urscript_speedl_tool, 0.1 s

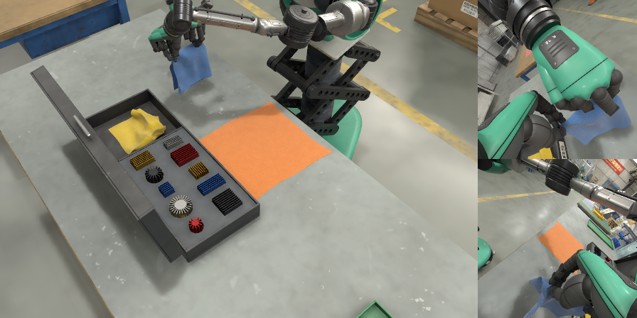R -152 835 1190, 2 100 -1, 71 -2 -71, 0, tips 14 36 124, 22 49 125, 7 49 125, -10 43 56, -22 42 51. L -222 834 1120, 1 100 0, 71 -1 -71, 0, tips 15 -37 125, 24 -52 126, 7 -49 125, -11 -43 56, -22 -42 51. Base. Camera 1003, -2 76 65, 100 2 0

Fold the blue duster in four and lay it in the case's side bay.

speedl(in_tool([-0.032, -0.033, -0.055, -0.02, 0.00, -0.25]), a=5) # right
rq_move(255) # right
set_thumb([0.000, 0.000, 0.000]) # right
set_index([0.000, 0.000, 0.000]) # right
set_middle([0.000, 0.000, 0.000]) # right
set_ring([0.000, 0.000, 0.000]) # right
set_little([0.000, 0.000, 0.000]) # right
speedl(in_tool([-0.036, -0.006, -0.054, -0.04, -0.01, -0.30]), a=5) # left
rq_move(255) # left
set_thumb([0.000, 0.000, 0.000]) # left
set_index([0.000, 0.000, 0.000]) # left
set_middle([0.000, 0.000, 0.000]) # left
set_ring([0.000, 0.000, 0.000]) # left
set_little([0.000, 0.000, 0.000]) # left
set_base([0.000, 0.000, 0.00])
